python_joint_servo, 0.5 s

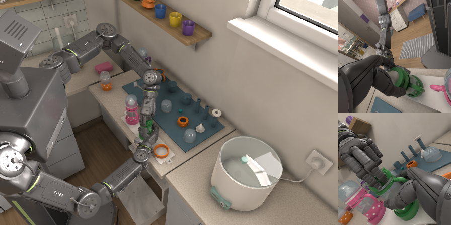R joints 30 0 -62 67 116 -26 -7, 414 245 72, -48 87 -14, 88 48 0, 52, tips 13 8 105, 18 72 105, 2 72 105, -10 72 102, -23 68 91. L joints 97 70 -118 108 124 -55 -77, 409 250 122, 0 1 -100, 12 99 1, 53, tips 13 -7 105, 20 -71 106, 5 -73 105, -8 -34 49, -18 -34 44. Torso joints 823. Base. Camera 516 -572 1028, 0 70 -72, 100 5 5
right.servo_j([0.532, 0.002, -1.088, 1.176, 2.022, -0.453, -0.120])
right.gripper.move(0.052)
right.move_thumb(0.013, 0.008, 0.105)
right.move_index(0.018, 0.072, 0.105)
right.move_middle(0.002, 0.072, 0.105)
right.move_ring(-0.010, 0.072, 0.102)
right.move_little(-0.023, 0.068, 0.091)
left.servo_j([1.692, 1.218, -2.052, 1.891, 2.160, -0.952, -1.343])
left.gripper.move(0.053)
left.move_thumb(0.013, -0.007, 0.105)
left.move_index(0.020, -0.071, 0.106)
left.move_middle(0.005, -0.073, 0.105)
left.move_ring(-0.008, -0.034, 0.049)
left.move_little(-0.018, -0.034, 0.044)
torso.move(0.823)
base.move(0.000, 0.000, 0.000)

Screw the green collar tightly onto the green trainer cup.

right.servo_j([0.532, 0.005, -1.090, 1.181, 2.021, -0.451, -0.117])
right.gripper.move(0.037)
right.move_thumb(0.013, 0.033, 0.101)
right.move_index(0.018, 0.060, 0.105)
right.move_middle(0.003, 0.064, 0.104)
right.move_ring(-0.010, 0.068, 0.101)
left.servo_j([1.661, 1.026, -2.020, 1.709, 2.239, -1.310, -1.840])
left.gripper.move(0.038)
left.move_thumb(0.013, -0.030, 0.102)
left.move_index(0.019, -0.059, 0.105)
left.move_middle(0.005, -0.058, 0.103)
left.move_ring(-0.008, -0.035, 0.047)
left.move_little(-0.018, -0.035, 0.043)
